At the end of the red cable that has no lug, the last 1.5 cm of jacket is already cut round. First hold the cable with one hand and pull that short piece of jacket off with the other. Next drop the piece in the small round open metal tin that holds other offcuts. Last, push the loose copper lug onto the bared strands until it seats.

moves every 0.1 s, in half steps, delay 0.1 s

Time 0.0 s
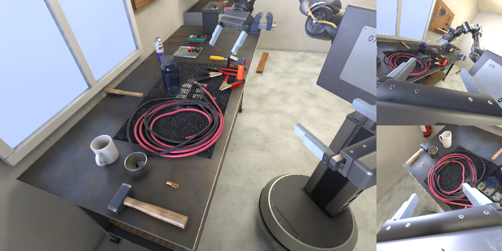C543 R530576434447573458441504581110e601510514 L565564321472507596594483529110e631601245

hold
R500506500 L500506500
R500518500e500518500 L500518500e500518500
R500536500e500536500 L500536500e500536500
R500550500e498550500 L500550500e502550500
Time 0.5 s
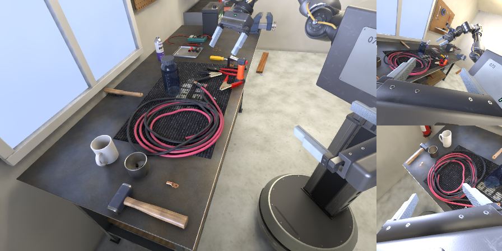C543 R530579434447573458441504581110e600512514 L565566321472507596594483529110e631602245

R500556500e494552502 L500556500e504552500
R500554500e496550502 L500554500e504550500
R500546500e500544500 L500546500e500546500
R502532500e506538496 L500532500e494538500
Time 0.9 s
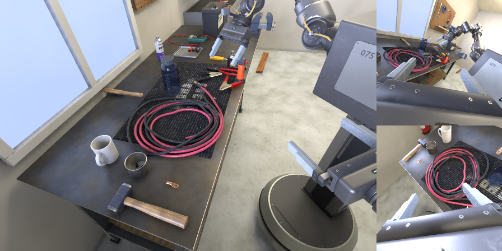C543 R530589434447573457441504581110e599522514 L565577321472507596594483529110e631612245

R502518500e508524496 L500516500e494524500
R500504500
L502500500
hold
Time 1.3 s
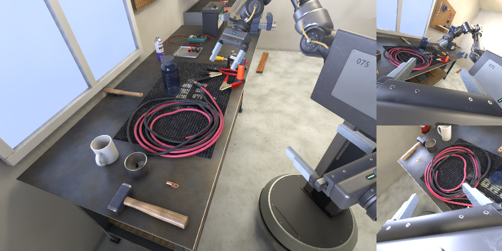C543 R530593434447573458442504581110e601527514 L565580321472507596594483529110e630617245

hold
hold
R492514502494502500490 L498508510502496496497
R482528505486502500469 L497516524504492492491
R468548511476504499500 L495524540506488486500
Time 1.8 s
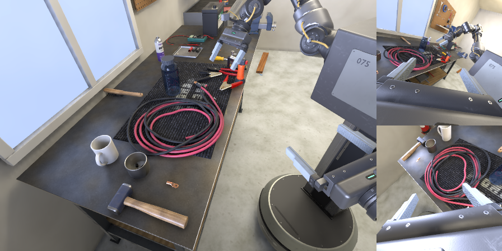C543 R529593434446573457442505581110e600528515 L565581322471507595594482530110e631618245

R459560517468504499460 L493528550508486484492
R453572517464506499472e485626550 L492536558511484480500
R450576513462508499464e489598532 L492538560511482478493
R444580502466508495500 L492542560511480478500
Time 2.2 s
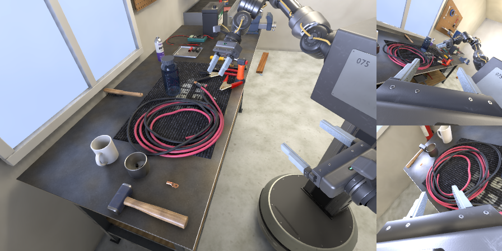C543 R522604436446563445444522580055e595550525 L563586331463505593588470537093e631626250

R438584492472508491500 L492542560511480478492
R435582478484508486500 L492542562513480478500
R433582464495506480500 L492544566513480476493
R435574452505506478500 L492544564511480476500
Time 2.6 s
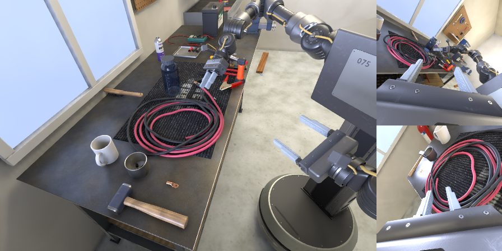C543 R510621435447555436450541577033e586567526 L561595343451505587577454545078e629636258

R438568444511506476500 L492544562511480478492
R444556436519508475500e377630406 L492542562511480478500
R450546433527506473497 L492544564511478476492
R462530435533506477500 L492544562511478476500
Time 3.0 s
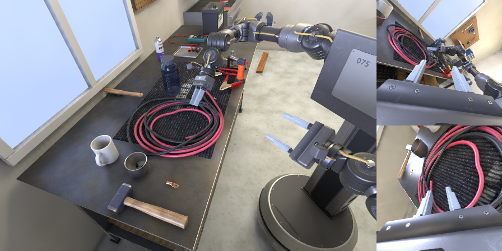C543 R498635424454567442460543581033e565594514 L559603356440506580561439551063e627645270

R472518437535506479500e386502373 L494544560513480478493
R480508441537506481500e398460377 L496544562513480478500
R482502443537504481500e411418385 L496544562511480476493
R482504445537504481500e425396386 L496542560511480478500
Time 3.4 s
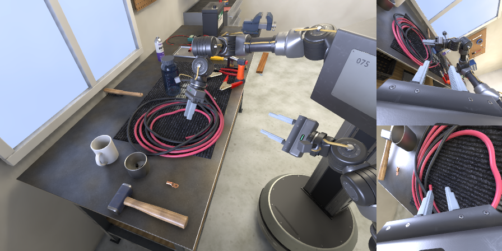C543 R491640411464584460469530590030e543598489 L557612369431510571543427552048e626655286

R480504447537506483500e438390378 L494542560511480478495e514530564
R481502453534506485497e454404377 L494538552509482480500e537544609
R483500459530504485500e467420383 L497534542506486484497e546546623
R489500470522504489500e481444403 L499526536506488488500e551540614
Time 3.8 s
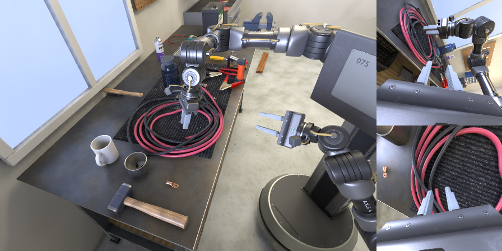C543 R488641400474595483474511596030e530578466 L556620380424516563525418551036e629662303

R493500480516502492500e490464432 L499518528504492492500e536522569
L500508516502496494500e523510543
L498504504e511504518
Le502500502
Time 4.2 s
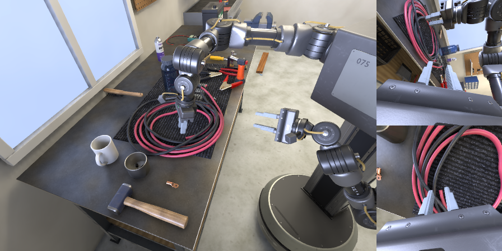C543 R486641395480598495476500597027e528570451 L556624386422519559516415549033e637668320

hold
hold
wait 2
R504518502500502500491e500504502
R508536504500504500500e500502502
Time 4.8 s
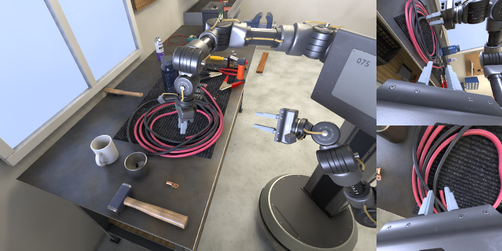C543 R486641395480598495476500597027e528570451 L555624386421519559516415549033e637668321

R510548504500504500500e500502502
R510546504500504500500e500504504
R510538504e500504504
R510528504e500502502
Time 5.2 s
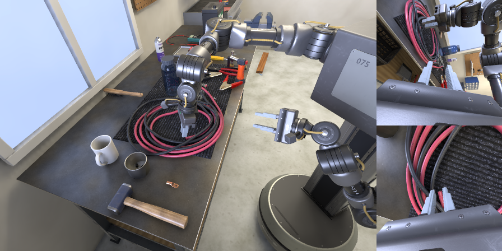C543 R487649396480598496478500598018e528570451 L555624386422519559516415549033e636668320

R508520506e502498508
R506516506e502498508
R504514506
R504514506
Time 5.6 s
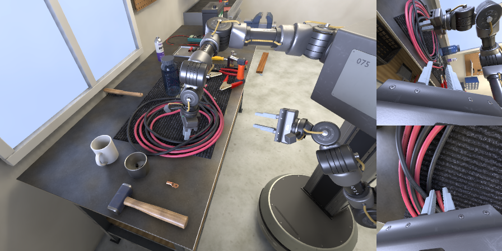C543 R489654397480598495478500598018e528570452 L555624386422519559516415549033e636668320

hold
R500506502 L500500500
R500502500
hold
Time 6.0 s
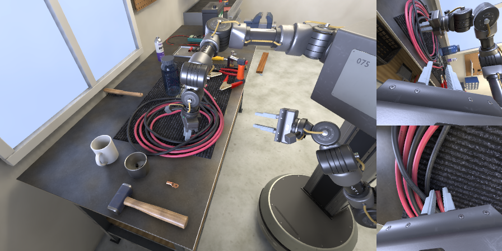C543 R489656398480598495478500598018e528571453 L555625386422519559516415549033e636668320

hold
hold
R500502498
hold
R500502498500500500482
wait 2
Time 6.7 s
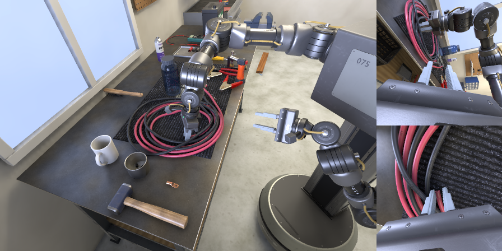C543 R489656397480598495478500598012e528571453 L556624386422519559516415549033e636668320

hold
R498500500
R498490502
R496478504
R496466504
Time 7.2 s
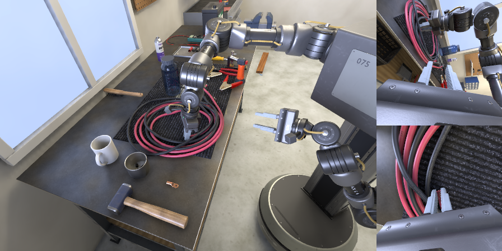C543 R489655397480598496479500598010e528571452 L556624386422519559516415549033e636668320

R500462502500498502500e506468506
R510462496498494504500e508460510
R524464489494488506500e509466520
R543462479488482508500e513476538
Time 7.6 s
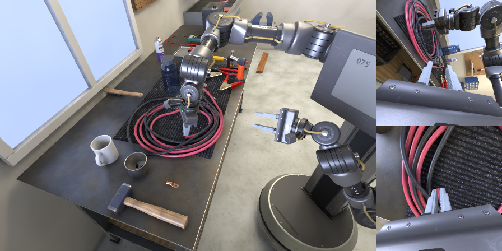C543 R489649398478598495477500597001e529565454 L555624386422519559516415549033e636668320

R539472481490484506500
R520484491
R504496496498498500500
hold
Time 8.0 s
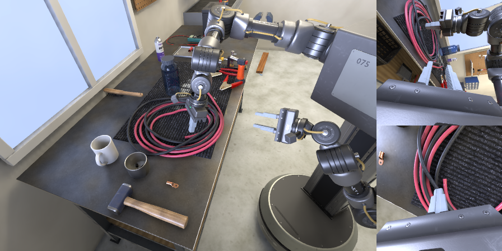C543 R496643395476596487468505595000e531562459 L556624386422519559516415550033e636668320

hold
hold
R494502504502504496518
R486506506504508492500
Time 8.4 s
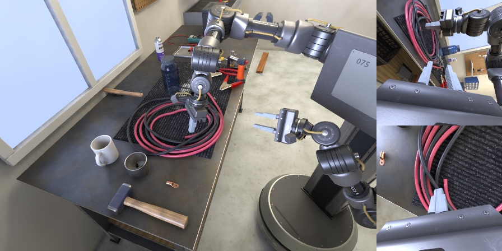C543 R495643394476596486468505594000e531562460 L555624386422519559516415549033e636668320

R476510507508514486500
R472512509511518482500e492492448
R472512511511518480500e494486444
R476512511508516484500e495490450
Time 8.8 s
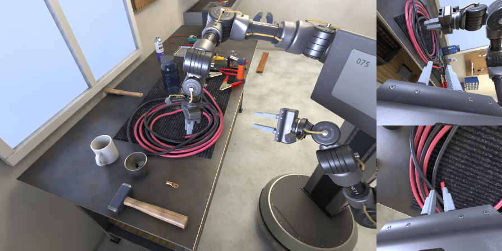C543 R491645396483598493476503597018e530562453 L555624386421519559516415550033e636668320

R486520508506512490500e495506466
R494530504504506494500
R500534504
R502530502
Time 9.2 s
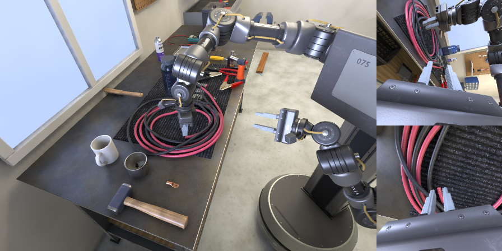C543 R488649397491600498484500599018e529562445 L556624386421519559516415549033e636668320

R504524502
R504522500
R502518500
R502516500
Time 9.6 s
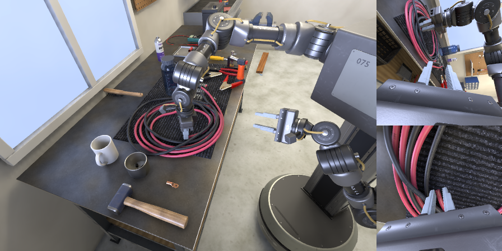C543 R488654398492600499484500599018e528566445 L556624386422519559516415549033e636668320

hold
hold
R502502500500500500482
hold
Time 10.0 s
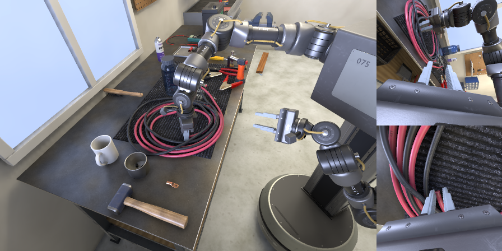C543 R489656398491600498484500599018e528567446 L556624386422519559516415549033e636668320

hold
hold
hold
R498492504500502504500
R496480504500502508500
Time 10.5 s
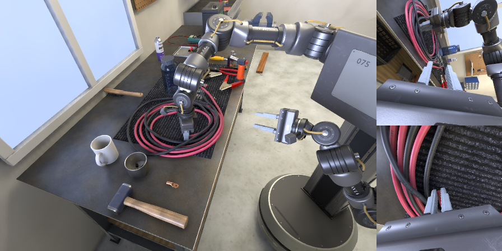C543 R489656398491600498484500599010e528567446 L556624386421519559516415549033e636668320

R496470504498500510500
R496468502498498508500
R500466500498498508500
R506468496498496508500
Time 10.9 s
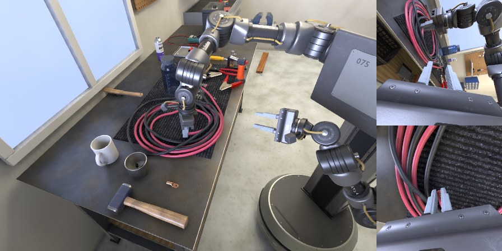C543 R488652399485599497485501599010e529564449 L555624386422519559516415549033e636668320

R520466491494490506500
R539464483492484504500
R553464476490478502500
R561464472488476500500
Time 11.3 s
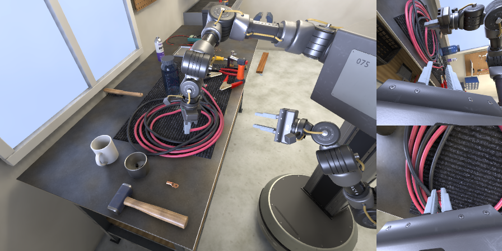C543 R491645397481598492478503598010e530560454 L555625386422519559516415549033e636668320

R567464472484472500500
R567464476482472501500
R567464482480470505500
R564464486478470505500e522498563
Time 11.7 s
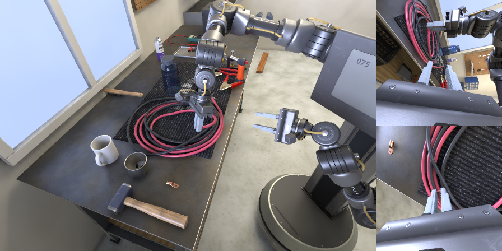C543 R504638392482596479461512591010e533558463 L555625386422519559516415549033e636668320

R564466488478470505500e524500565
R564466490478470505500e526504565 L498500502
R562470496478470505500e528516569 L488502510e496498504
R560472504476470503500e532522573 L475504521e490496504
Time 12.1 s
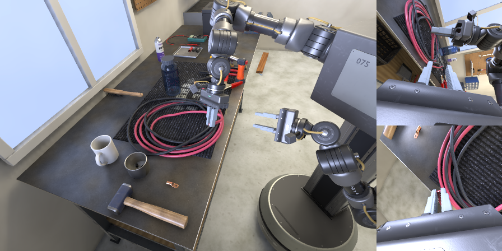C543 R516631390483591462442522578010e537558475 L555625386422519559516415549033e636668320

R556478510476472501500e536528575 L461506533e480490501
R552482514476472499500e538530571 L453508539e470486495
R542484511480478499500 L457508533e468484489
R532488507486484500500 L469506521e478488495
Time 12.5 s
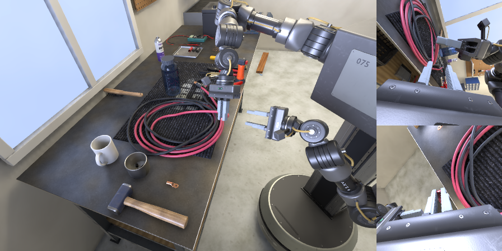C543 R528627391491583445427532561010e543563490 L548626392422520559516415550033e632666320

R520494503494490500500 L486502510e490496502
Le498500502
hold
R500498500
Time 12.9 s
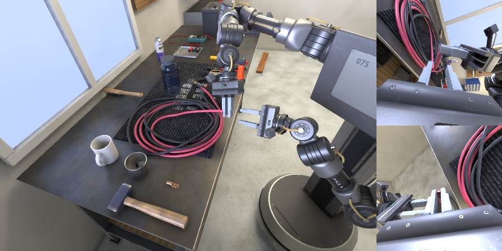C543 R532625393496580440422535552010e547566495 L544627395422519559516415549033e629664320

hold
L492502504500498500495
L480504511e490494504
L469508519500500502492e480490501
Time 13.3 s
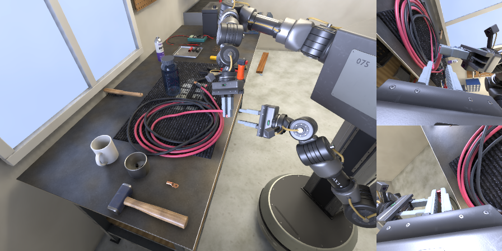C543 R532625393496580440423535552010e547565495 L542627396421519558515415550030e628664321

L465508521e474486497
L467508521e472484495
L473506519e472482493
L484504514e480486495
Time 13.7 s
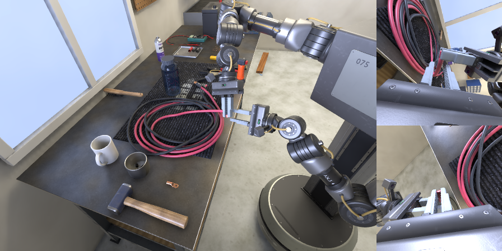C543 R532625393496580440423535553010e547566495 L536629400421519559516415550025e624661320

Le490494498
hold
L502500500
hold
L500500500500500500475
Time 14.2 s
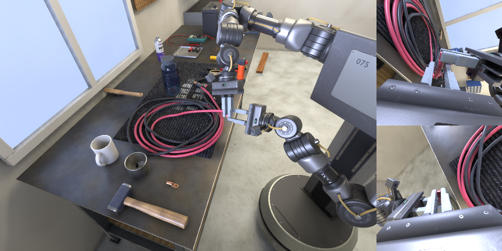C543 R532625393496580440423535552010e547566495 L534629401421519559517415550025e621660319

hold
hold
hold
hold
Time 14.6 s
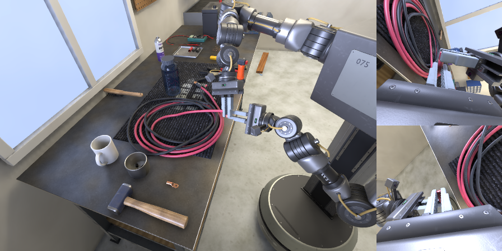C543 R531625393495580440423535553010e547566495 L535629401421519559517415550010e621660320

R504498498498500498500
L498500500500498500500
hold
hold
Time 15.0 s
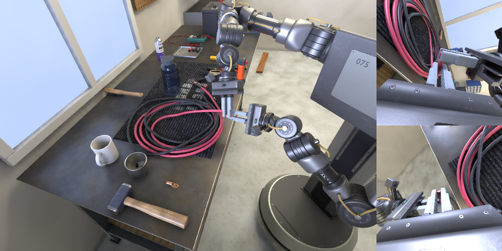C543 R531625393495580440423536553010e547566495 L534629401421519559516415550010e621660319

hold
R498494492
R494490486
R491488482 L500500500
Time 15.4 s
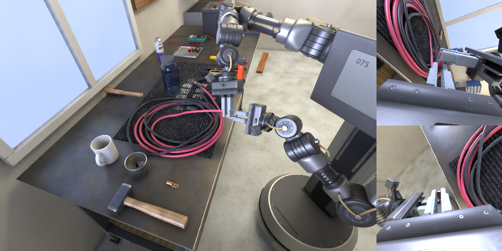C543 R531625392496580440423536553010e547566495 L534629401421519558516415549010e621660320

R489484480
R487482480
R485480478
R486488486
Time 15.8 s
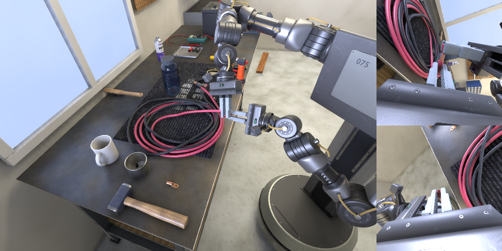C543 R529623389496580440423536552010e545564492 L534629401421519558516415550010e621660320

R488490486
hold
hold
hold
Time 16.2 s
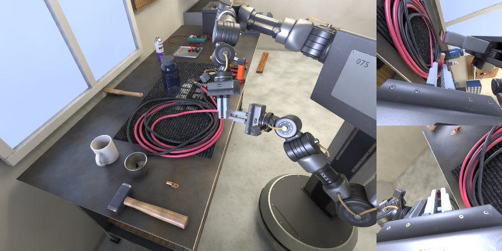C543 R527621387496579439423536552010e543563489 L534629401421519558516415550010e621660320

hold
hold
R482504493500506500500
R462508485502512502500
